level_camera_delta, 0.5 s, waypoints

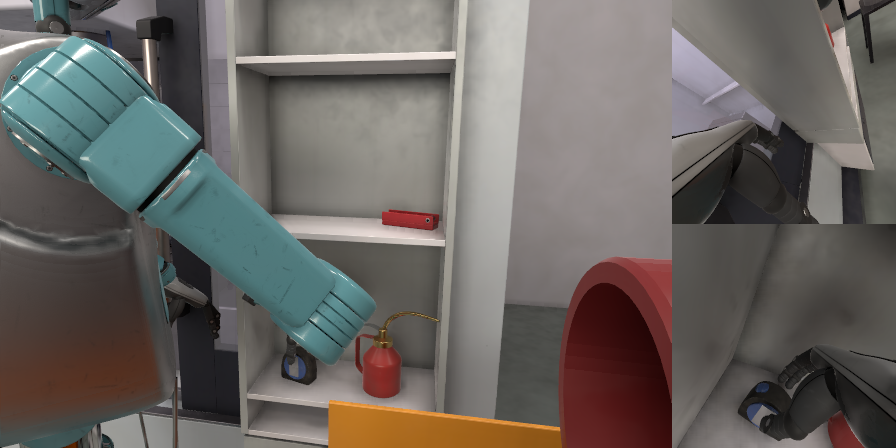R -70 447 886, -17 97 19, 48 -9 87, 51, tips 15 14 125, 22 79 126, 5 80 125. L -319 443 936, -8 99 -6, -83 -10 -55, 96, tips 15 12 123, 21 -106 124, 4 -106 125. Camera 514, 0 20 98, 100 -1 0

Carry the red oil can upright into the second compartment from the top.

R503476497500500500508t500495500i499504500m500503500 L500500500
